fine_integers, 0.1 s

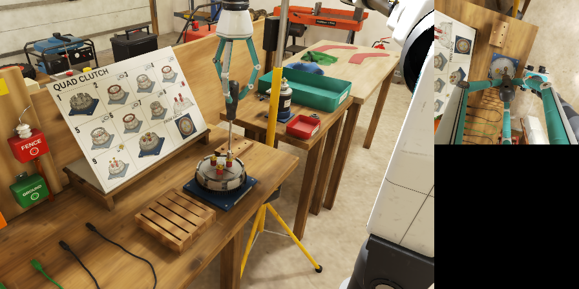R 435 -199 272, 0 1 -100, -96 28 1, 25, tips 0 -18 198, 16 10 199, -18 10 199. Base. Camera 59 414 591, 48 -69 -54, -82 -57 0
43463,-19913,27222,-18864,25047,220,2534,0,-1809,19752,1551,987,19893,-1790,1047,19858,0,0,0

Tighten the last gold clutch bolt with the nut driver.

43434,-19908,26644,-18857,25055,229,2831,0,977,18663,-2432,-1242,17791,2309,-1055,17758,-5,-1,0
